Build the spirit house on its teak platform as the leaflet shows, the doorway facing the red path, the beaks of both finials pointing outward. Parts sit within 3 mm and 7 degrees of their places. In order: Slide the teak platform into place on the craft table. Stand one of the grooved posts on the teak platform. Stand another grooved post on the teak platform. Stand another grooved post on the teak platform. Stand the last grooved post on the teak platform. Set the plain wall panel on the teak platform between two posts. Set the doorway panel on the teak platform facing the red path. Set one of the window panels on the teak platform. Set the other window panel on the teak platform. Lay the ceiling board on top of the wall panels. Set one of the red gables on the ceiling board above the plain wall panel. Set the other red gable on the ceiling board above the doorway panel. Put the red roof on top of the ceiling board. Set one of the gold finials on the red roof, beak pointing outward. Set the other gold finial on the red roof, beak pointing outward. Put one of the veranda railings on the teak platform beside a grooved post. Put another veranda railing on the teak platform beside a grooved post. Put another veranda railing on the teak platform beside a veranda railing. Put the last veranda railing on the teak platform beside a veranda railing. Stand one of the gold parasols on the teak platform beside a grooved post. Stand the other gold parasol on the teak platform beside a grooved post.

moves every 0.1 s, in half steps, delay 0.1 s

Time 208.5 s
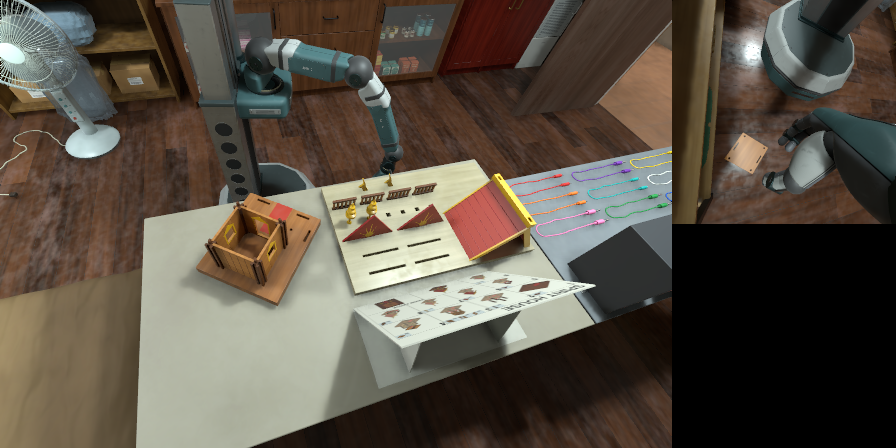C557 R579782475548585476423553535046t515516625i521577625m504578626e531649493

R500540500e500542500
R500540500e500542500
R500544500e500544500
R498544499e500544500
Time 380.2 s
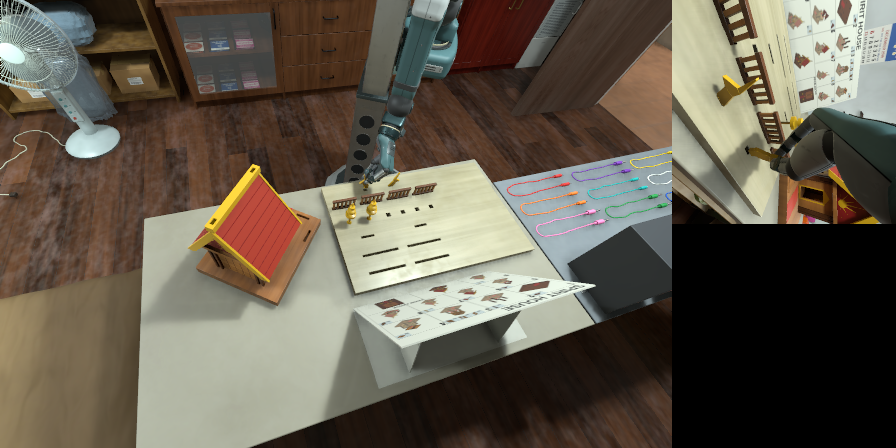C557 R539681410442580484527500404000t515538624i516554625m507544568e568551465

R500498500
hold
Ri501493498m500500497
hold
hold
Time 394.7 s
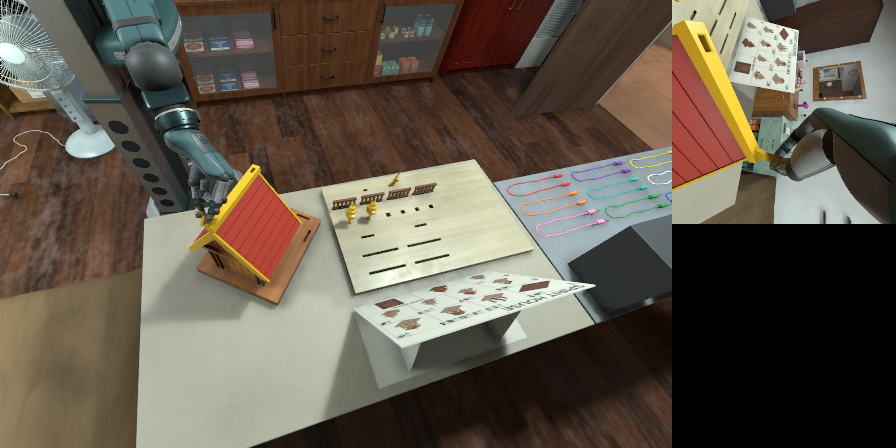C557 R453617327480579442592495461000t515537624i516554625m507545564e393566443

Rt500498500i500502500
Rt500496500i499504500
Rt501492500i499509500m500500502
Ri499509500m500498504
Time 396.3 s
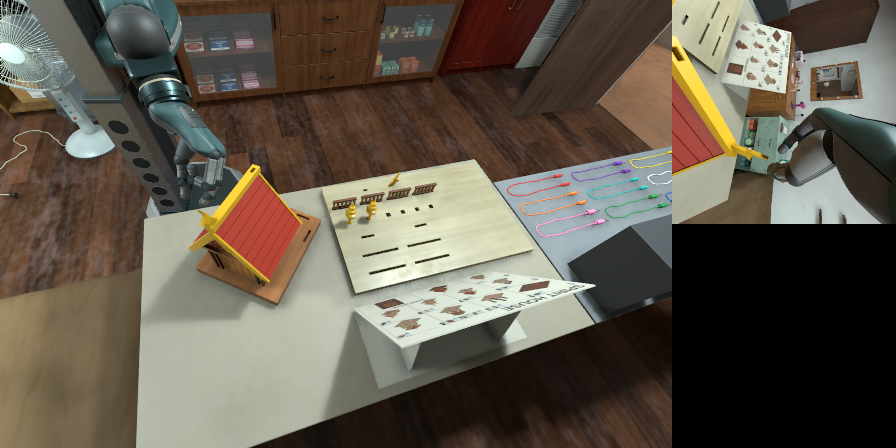C557 R450605329479578441592495460009t515530624i515564626m506543574e391559446

R420532548498504503500
R416542550498504503500
R415546549498506503500
R413548548498506503500
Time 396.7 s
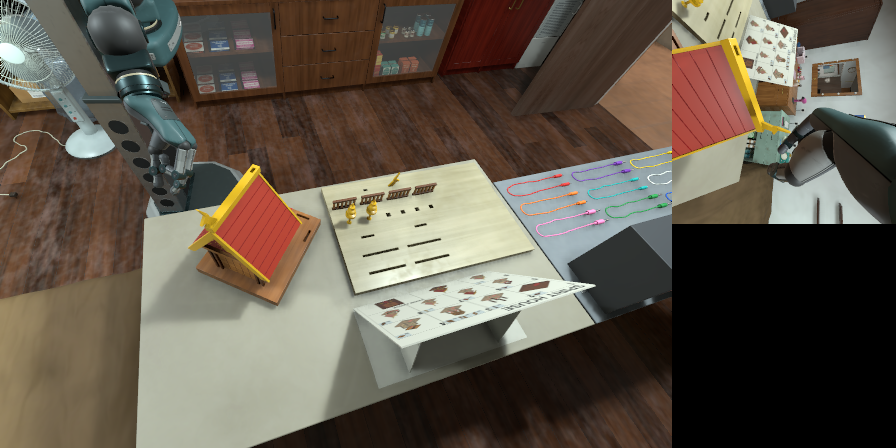C557 R430614341475576440590495457009t515530624i515564626m506543574e382543456

R413548548498506506500
R413546548498506506500
R414546546499506504500
R414546546499508504500
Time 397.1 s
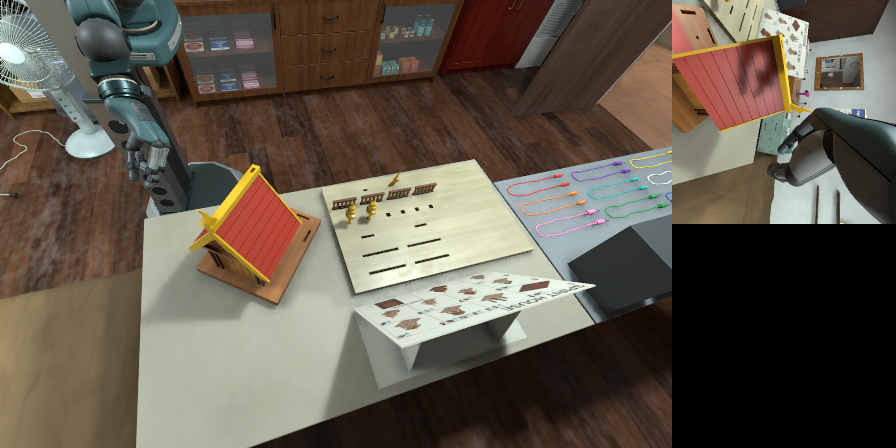C557 R411624351470574440588497453009t515530624i515564626m506543574e375535462

R414546546498508503500
R413546548497508505500
R415542544499508504500
R420540541499508504500
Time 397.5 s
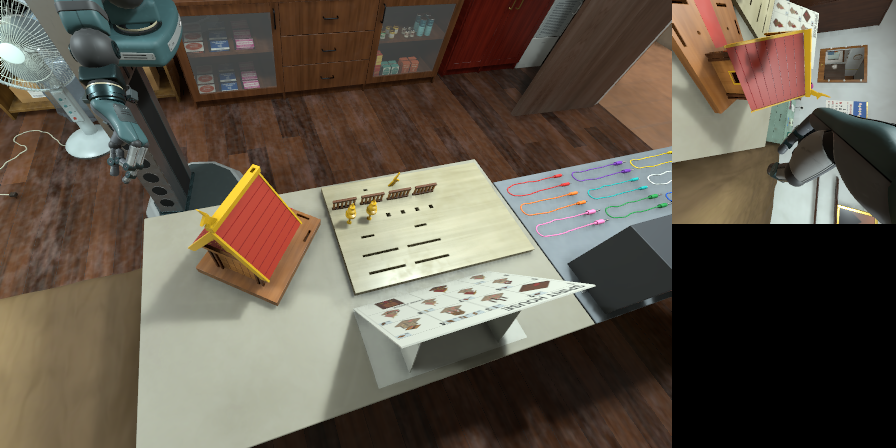C557 R395633360465572440586499448009t515530624i515564626m506543574e369532466

R433534535499508504500
R450526524501506503500
R468516515499504502500
hold
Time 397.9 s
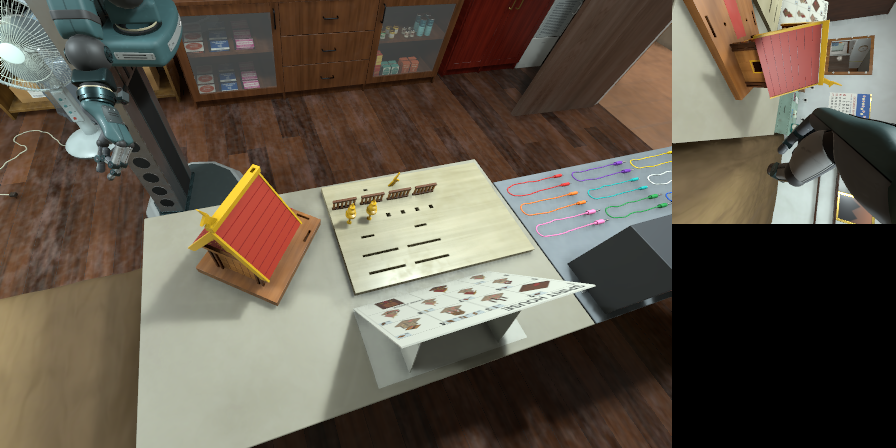C557 R384639367461570441583500445009t515530624i515564626m506543574e366531466

R496500499
hold
hold
hold
hold
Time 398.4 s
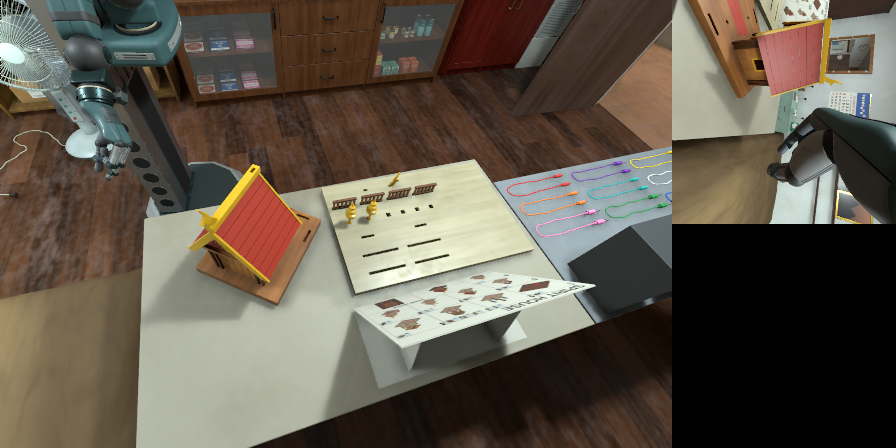C557 R384638366461570441583500445009t515530624i515564626m506543574e366531466

B504500502
B512500505
R502500501 B522500509
B531500512
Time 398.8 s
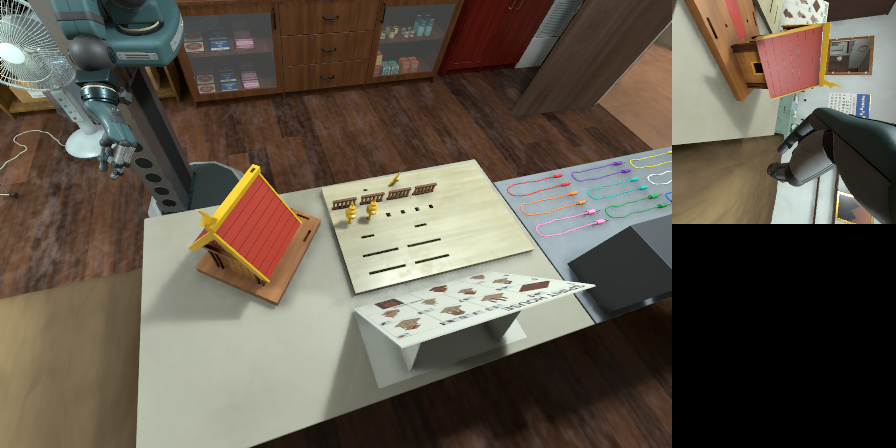C557 R390638368461570440584500446009t515530624i515564626m506543574e371531467

B539501515
B546501519
B553501520
R502500501 B558501521
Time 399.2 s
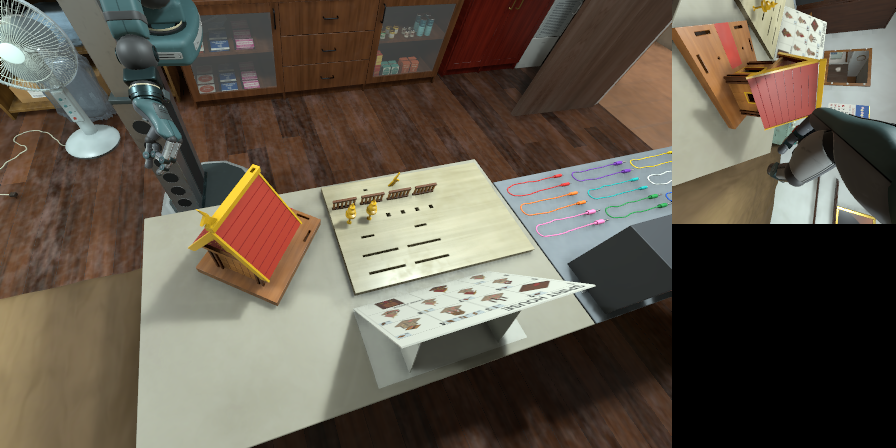C557 R421638374465570438587500451009t515530624i515564626m506543574e393531472

B563501524
R502500501 B566502526
B568502527
B568502525
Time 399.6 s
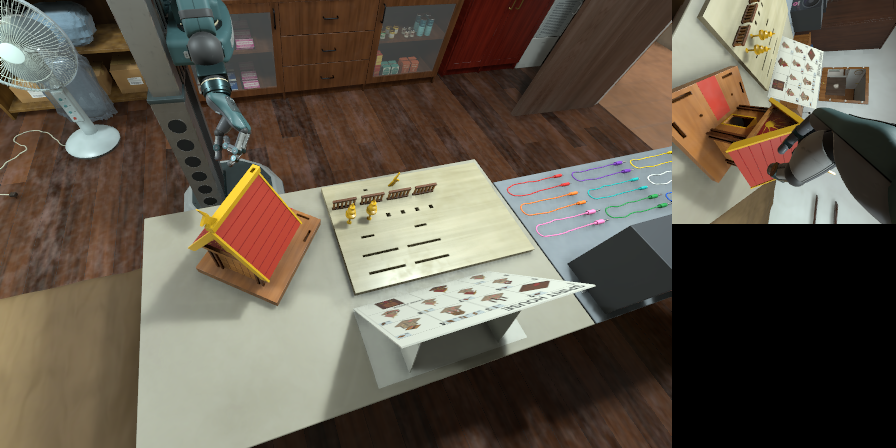C557 R457638385470570436590500457009t515530624i515564626m506543574e424531481

B568502525
B567502525
B564501524
B560501522
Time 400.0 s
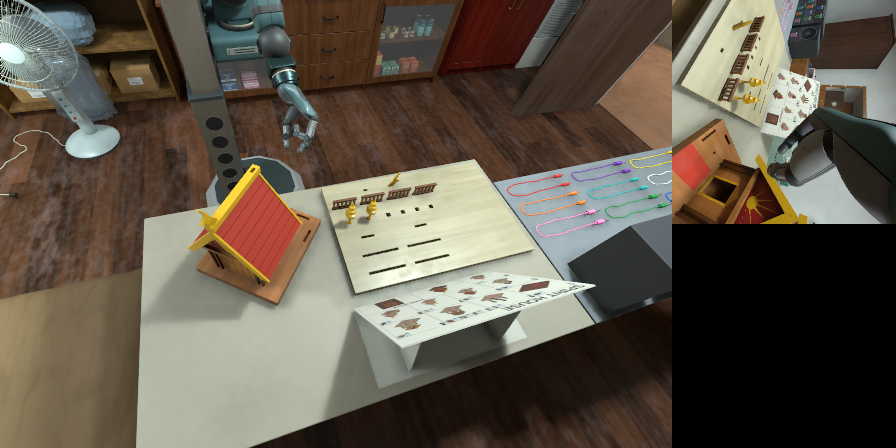C557 R499638400475570433594500465009t515530624i515564626m506543574e455531492

B555501522
B549501519
R498500499 B542501516
B535501513
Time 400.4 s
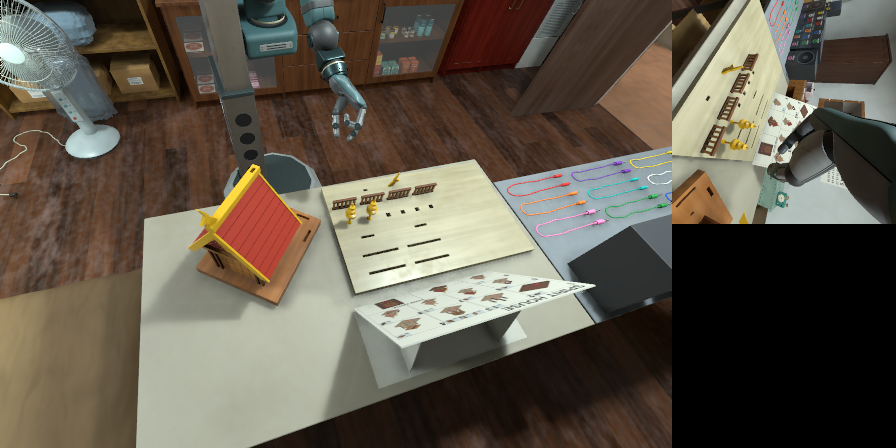C557 R525639412479570432596500471009t515530624i515564626m506543574e478531502

B526500509
B517500505
B508500504
B504500501
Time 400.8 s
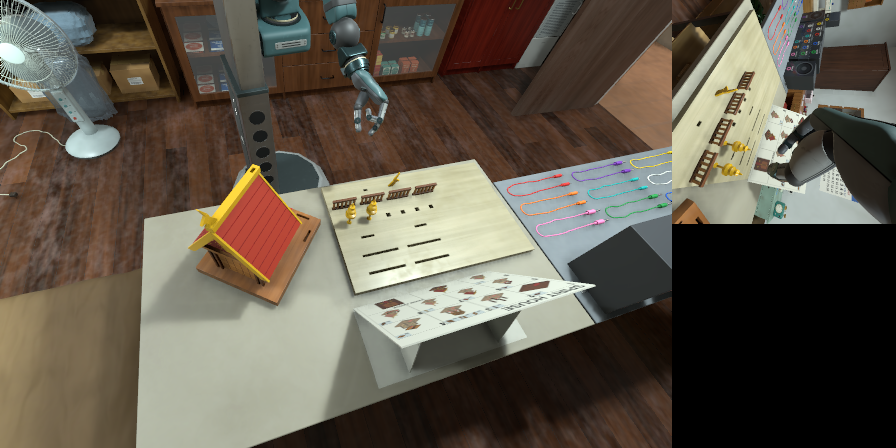C557 R533639416480570432596500472009t515530624i515564626m506543574e486531506

B507500497
B513500492
R503500502 B520500487
B527500483
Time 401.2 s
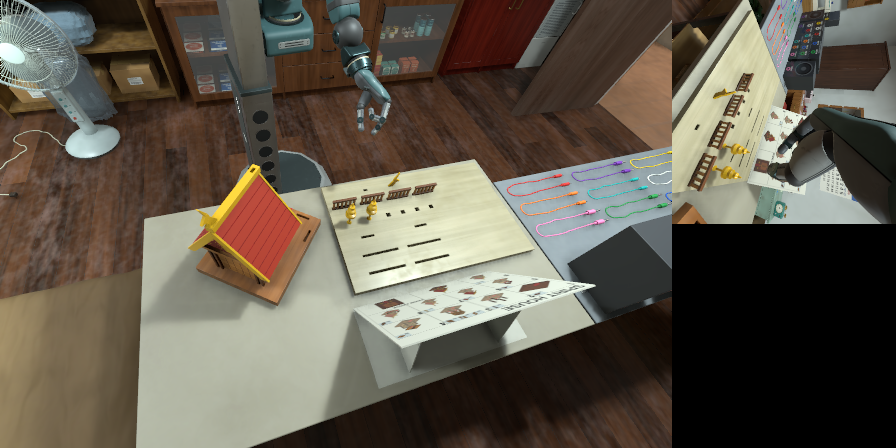C557 R535638417479570432595500470009t515530624i515564626m506543574e490531507

B532500479
R500500500 B538499475
B543499472
B549499471
